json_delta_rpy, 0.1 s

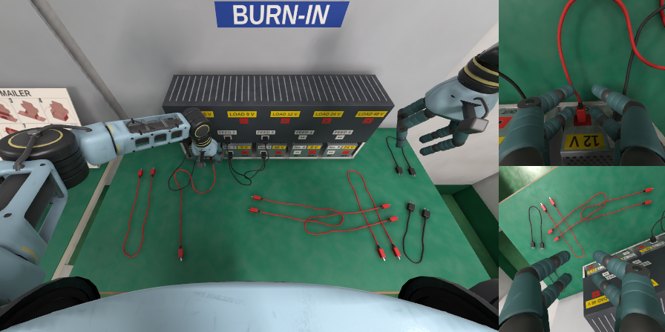R 390 -350 345, 1 0 -100, 42 91 0, 29, tips 18 -23 131, 19 23 131, -19 23 131, -19 -23 131. L 547 152 51, 13 1 -99, 4 100 2, 22, tips 19 21 131, 19 -17 130, -19 -20 131, -19 20 131. Base. Head 0 57. Camera 124 -1 650, 55 0 -84, 0 -100 0

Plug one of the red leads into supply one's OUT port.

{"left": {"position": {"x": -1.2, "y": -0.1, "z": 1.8}, "grip": 0.28}}
